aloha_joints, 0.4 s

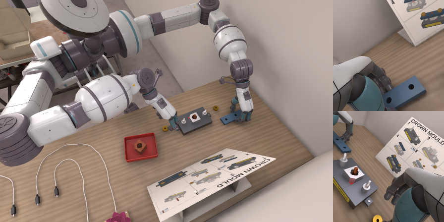R joints 145 26 -97 126 67 -82 96, 608 91 90, 1 1 -100, 99 14 1, 48, tips 21 23 153, 34 92 154, 9 92 155. L joints -31 107 64 102 84 -49 21, 777 438 23, 0 -1 -100, -98 21 0, 36, tips 22 -28 153, 33 -85 154, 9 -85 154. Torso joints 282. Base. Camera 945 -183 854, -42 34 -84, 61 79 2
[-0.538, 1.872, 1.113, 1.787, 1.468, -0.860, 0.360, 0.30, 0.022, -0.028, 0.153, 0.033, -0.085, 0.154, 0.009, -0.085, 0.154, 2.537, 0.447, -1.701, 2.199, 1.169, -1.438, 1.678, 0.41, 0.021, 0.023, 0.153, 0.034, 0.092, 0.154, 0.009, 0.092, 0.155, 0.282, 0.000, 0.000, 0.000]

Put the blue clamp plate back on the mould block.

[-0.449, 1.879, 1.138, 1.797, 1.518, -0.961, 0.356, 0.18, 0.024, -0.055, 0.145, 0.032, -0.071, 0.151, 0.008, -0.072, 0.149, 2.490, 0.439, -1.757, 2.220, 1.089, -1.436, 1.726, 0.41, 0.021, 0.023, 0.153, 0.034, 0.093, 0.154, 0.009, 0.093, 0.154, 0.283, 0.000, 0.000, 0.000]
